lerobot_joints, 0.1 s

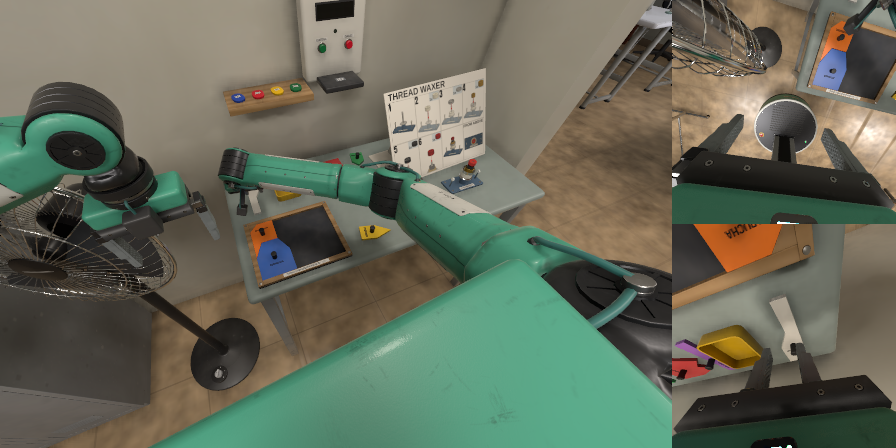R joints 63 13 -73 69 -148 77 68, 773 -60 68, 51 -12 -85, 22 98 -1, 34. L joints 89 34 -77 121 96 -101 88, 454 97 296, 0 0 -100, 0 -100 0, 110. Torso joints 634. Camera 124 -32 658, 55 -27 -79, -44 -90 0
{"right_j1.pos": 62.9, "right_j2.pos": 12.5, "right_j3.pos": -72.9, "right_j4.pos": 68.8, "right_j5.pos": -147.7, "right_j6.pos": 77.3, "right_j7.pos": 68.2, "right_grip.pos": 31, "left_j1.pos": 88.8, "left_j2.pos": 34.0, "left_j3.pos": -76.7, "left_j4.pos": 121.0, "left_j5.pos": 95.6, "left_j6.pos": -101.4, "left_j7.pos": 87.5, "left_grip.pos": 100, "t1.pos": 634.5}

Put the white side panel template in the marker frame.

{"right_j1.pos": 65.7, "right_j2.pos": 10.6, "right_j3.pos": -78.3, "right_j4.pos": 60.9, "right_j5.pos": -149.8, "right_j6.pos": 67.4, "right_j7.pos": 69.1, "right_grip.pos": 31, "left_j1.pos": 88.9, "left_j2.pos": 33.9, "left_j3.pos": -76.6, "left_j4.pos": 121.0, "left_j5.pos": 95.7, "left_j6.pos": -101.5, "left_j7.pos": 87.6, "left_grip.pos": 100, "t1.pos": 633.4}
